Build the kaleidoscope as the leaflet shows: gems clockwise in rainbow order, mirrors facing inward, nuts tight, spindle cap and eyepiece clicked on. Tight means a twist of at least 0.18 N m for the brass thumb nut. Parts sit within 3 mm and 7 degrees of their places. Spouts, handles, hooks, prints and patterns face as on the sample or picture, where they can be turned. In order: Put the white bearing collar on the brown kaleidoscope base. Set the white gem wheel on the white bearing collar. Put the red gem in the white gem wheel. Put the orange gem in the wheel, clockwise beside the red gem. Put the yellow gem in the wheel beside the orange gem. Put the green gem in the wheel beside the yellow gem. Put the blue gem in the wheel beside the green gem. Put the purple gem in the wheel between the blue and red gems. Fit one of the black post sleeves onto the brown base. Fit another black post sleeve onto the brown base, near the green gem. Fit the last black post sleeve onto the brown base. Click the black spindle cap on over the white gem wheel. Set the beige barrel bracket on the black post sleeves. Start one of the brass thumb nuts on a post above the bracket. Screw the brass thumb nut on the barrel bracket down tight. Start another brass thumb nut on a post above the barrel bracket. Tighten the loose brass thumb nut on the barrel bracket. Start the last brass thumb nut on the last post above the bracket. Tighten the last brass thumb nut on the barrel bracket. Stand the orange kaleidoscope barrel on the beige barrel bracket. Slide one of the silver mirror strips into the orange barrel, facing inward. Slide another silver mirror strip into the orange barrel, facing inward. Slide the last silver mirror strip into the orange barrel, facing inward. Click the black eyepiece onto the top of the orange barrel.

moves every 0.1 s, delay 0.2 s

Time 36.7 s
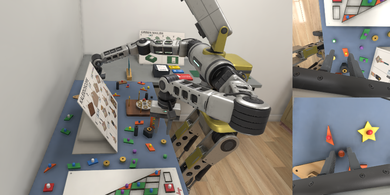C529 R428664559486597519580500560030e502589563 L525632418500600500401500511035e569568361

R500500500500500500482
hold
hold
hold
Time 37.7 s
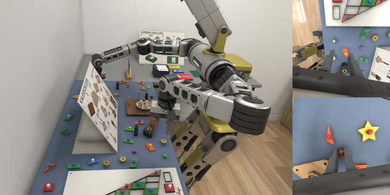C529 R428662558486597519580500560016e502588564 L525632418500600500401500511035e568568361

R523458490
R536465485
R546475481
R553484478
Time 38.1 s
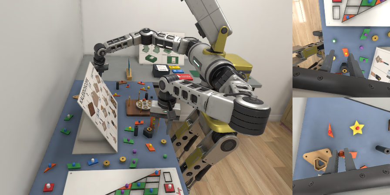C529 R435645555485597519580500560016e505575572 L525632418500600500401500511035e568568361

R558492476500499499500
R559497475
R559500475e509492510
R559500474500500500500
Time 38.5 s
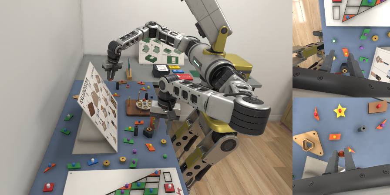C529 R458638545485597519579500561016e513567584 L525632418500600500401500511035e568568361

R560501474500499500500
R559501474
R559503475
R559505475e490496484
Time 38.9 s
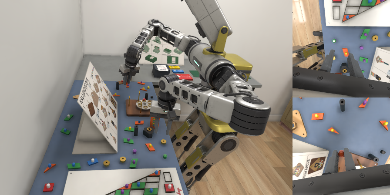C529 R483638534484597519579501562016e517564588 L525632418500600500401500511035e568568361

R556511476500499499500e485498476
R551517477
R538521483
R522521490
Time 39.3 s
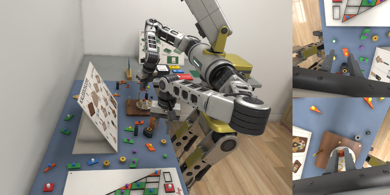C529 R508642523484597519578500562016e513563582 L525632418500600500401500511035e568568361

R510517495
R504511498
R501506499
hold
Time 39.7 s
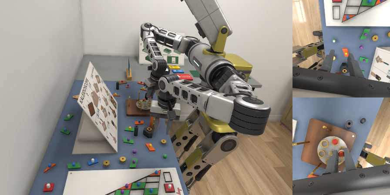C529 R516649519485597519578500562016e507568573 L525632418500600500401500511035e568568361

hold
R500507501
R500513501
R500514501
